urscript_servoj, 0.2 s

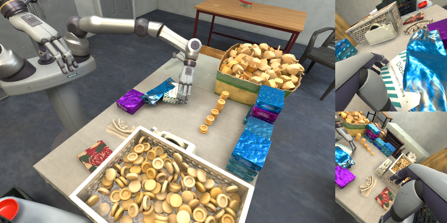R joints -38 23 102 -36 35 30, 503 0 331, 0 0 -100, 89 46 0, 106, tips 16 -12 136, 28 115 137, 6 115 138, -18 116 134. L joints 41 67 34 -153 -72 89, 602 489 28, -8 -15 -99, -75 66 -4, 106, tips 17 18 131, 30 -125 131, 5 -122 133, -18 -119 132. Camera 1157 -66 657, -54 46 -70, 62 78 4
servoj([-0.6616, 0.3946, 1.7726, -0.6250, 0.6144, 0.5306]) # right
rq_move(0) # right
set_thumb([0.016, -0.012, 0.136]) # right
set_index([0.028, 0.115, 0.137]) # right
set_middle([0.006, 0.115, 0.138]) # right
set_ring([-0.018, 0.116, 0.134]) # right
servoj([0.7184, 1.1638, 0.5998, -2.6779, -1.2568, 1.5560]) # left
rq_move(0) # left
set_thumb([0.017, 0.018, 0.131]) # left
set_index([0.030, -0.125, 0.131]) # left
set_middle([0.005, -0.122, 0.133]) # left
set_ring([-0.018, -0.119, 0.132]) # left

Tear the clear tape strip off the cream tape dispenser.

rq_move(28) # right
set_middle([0.005, 0.068, 0.130]) # right
set_ring([-0.015, 0.078, 0.132]) # right
servoj([0.7175, 1.1648, 0.5979, -2.6815, -1.2565, 1.5582]) # left
set_thumb([0.017, 0.012, 0.133]) # left
set_index([0.028, -0.114, 0.136]) # left
set_middle([0.005, -0.118, 0.134]) # left
set_ring([-0.018, -0.118, 0.133]) # left
